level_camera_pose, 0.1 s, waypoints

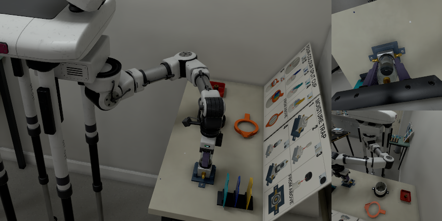R 184 958 1020, 0 100 0, 21 0 98, 41. Base. Camera 1037, 3 59 80, 100 -4 0
R546739505500600500521500598041 B500500500

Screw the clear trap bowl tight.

R546739505500600501522499598070
